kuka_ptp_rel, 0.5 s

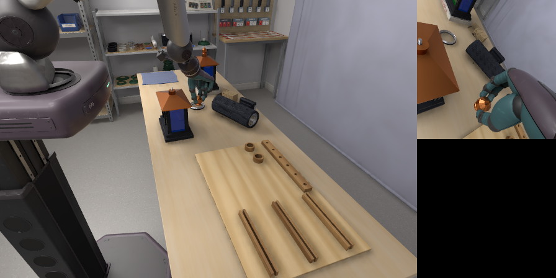R joints -20 48 21 117 1 -18 -26, 395 322 210, 1 1 -100, 58 81 1, 21, tips 15 29 124, 23 65 125, 6 64 125, -10 43 56, -22 42 51. Torso joints 843. Base. Camera 367 -487 578, 7 82 -56, 100 -8 1

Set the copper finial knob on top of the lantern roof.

PTP_REL {A1 -21.39, A2 -8.21, A3 -6.92, A4 -1.91, A5 13.70, A6 6.52, A7 -0.04}
GRIP(6.3)
